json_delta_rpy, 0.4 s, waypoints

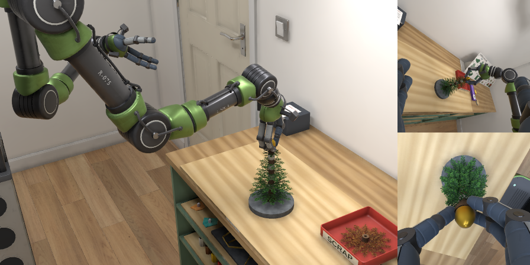R 652 -111 225, 0 -1 -100, -88 -47 1, 15, tips 0 -17 144, 12 13 146, -12 16 146. L 447 288 428, 81 -54 -22, -19 -61 77, 126, tips 0 75 145, 12 -74 147, -12 -74 147. Base. Camera -57 -1266 1005, 34 81 -48, 91 -41 -6

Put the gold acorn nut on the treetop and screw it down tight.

{"right": {"position": {"x": -1.8, "y": 0.8, "z": 4.0}, "rotation": {"roll": 0.0, "pitch": 0.1, "yaw": 0.8}, "grip": 0.01, "thumb": {"thumb_x": 0.0, "thumb_y": -1.0, "thumb_z": 0.0}, "index": {"index_x": 0.0, "index_y": -1.0, "index_z": 0.0}, "middle": {"middle_x": 0.0, "middle_y": -1.0, "middle_z": 0.0}}, "left": {"position": {"x": 0.7, "y": 0.6, "z": -0.4}, "rotation": {"roll": 0.1, "pitch": 0.1, "yaw": 0.0}}, "base": {"forward": -0.4, "left": 0.4, "turn_left": 0.0}}
